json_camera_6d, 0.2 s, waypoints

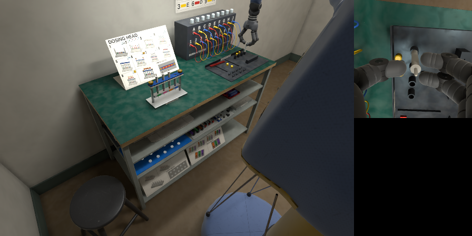R 537 -572 1464, 1 73 68, 64 52 -57, 18, tips 0 -21 158, 15 20 160, -15 20 160. Base. Camera 1474, -1 -73 -68
{"arm": {"position": [0.537, -0.572, 1.464], "rotation": [0.768, -0.441, 0.463, 0.640, 0.518, -0.567], "gripper": 0.018, "thumb": [0.000, -0.021, 0.158], "index": [0.015, 0.020, 0.160], "middle": [-0.015, 0.020, 0.160]}, "base": [0.000, 0.000, 0.000]}

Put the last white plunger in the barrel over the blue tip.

{"arm": {"position": [0.537, -0.572, 1.464], "rotation": [0.769, -0.441, 0.463, 0.640, 0.519, -0.567], "gripper": 0.012, "thumb": [0.000, -0.016, 0.158], "index": [0.015, 0.015, 0.160], "middle": [-0.015, 0.015, 0.160]}, "base": [0.000, 0.000, 0.000]}
